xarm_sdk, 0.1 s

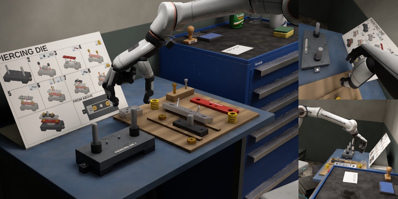R 624 336 107, 0 -1 -100, 47 88 -1, 78, tips 21 17 176, 33 116 178, 9 116 178, -14 57 94, -30 55 85. Base. Camera -554 966 645, 80 -47 -38, -51 -86 -1
arm.set_servo_cartesian([623.6, 336.1, 106.7, -179.6, 0.2, 152.2])
arm.set_gripper_position(484)
arm.move_thumb(21.0, 16.9, 176.5)
arm.move_index(33.5, 115.7, 177.5)
arm.move_middle(9.0, 115.9, 177.7)
arm.move_ring(-13.9, 57.0, 94.2)
arm.move_little(-30.2, 55.3, 84.6)
base.move(0.0, 0.0, 0.0)

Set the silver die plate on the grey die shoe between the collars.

arm.set_servo_cartesian([657.6, 319.5, 104.2, -179.8, -0.2, 165.3])
arm.set_gripper_position(483)
arm.move_thumb(21.0, 16.6, 176.5)
arm.move_index(33.5, 115.9, 177.5)
arm.move_ring(-14.0, 57.0, 94.1)
arm.move_little(-30.1, 55.7, 84.2)
base.move(0.2, -0.2, 0.0)
